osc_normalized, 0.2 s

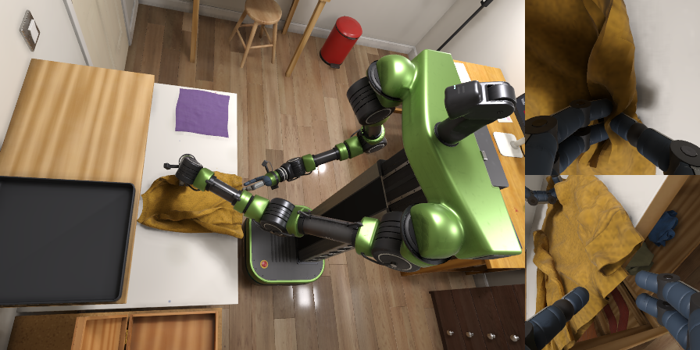R 367 -116 815, 81 19 -56, -38 -56 -74, 42, tips 0 -30 146, 12 29 147, -12 29 147. L 633 -135 826, 7 3 -100, 1 -100 -3, 0, tips 0 6 141, 12 -8 144, -12 -7 144. Base. Camera 629 365 2041, -24 -40 -89, -97 3 25

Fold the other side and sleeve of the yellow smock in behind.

[0.028, -0.065, 0.008, 0.005, -0.001, -0.027, 0.33, 0.000, 0.000, 0.000, 0.000, 0.000, 0.000, 0.000, 0.000, 0.000, 0.000, 0.000, 0.000, 0.000, 0.000, 0.000, 0.99, 0.000, 0.000, 0.000, 0.000, 0.000, 0.000, 0.000, 0.000, 0.000, 0.000, 0.000, 0.000]
